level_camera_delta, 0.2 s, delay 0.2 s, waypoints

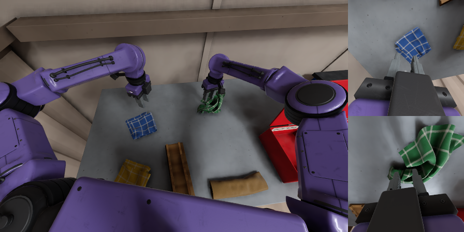R 195 526 482, 0 100 0, 93 0 36, 32. L -136 429 366, 0 100 0, -40 0 -92, 30. Base. Head 9 56. Camera 601, 0 83 56, 100 0 0

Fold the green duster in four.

R503519532500525500500 L500500500500500500500 B500500499 E500499
